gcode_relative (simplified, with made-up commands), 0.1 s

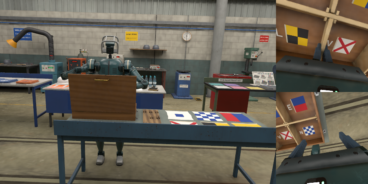R 367 -289 230, -1 -1 -100, 0 -100 1, 110. L 344 120 58, 1 -1 -100, -1 -100 1, 8. Base. Camera 2500 333 663, -98 0 -20, 0 100 3

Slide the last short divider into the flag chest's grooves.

T2 G91 G1 X-0.1 Y0.0 Z-2.3 A0.0 B0.0 C0.0 S0.2
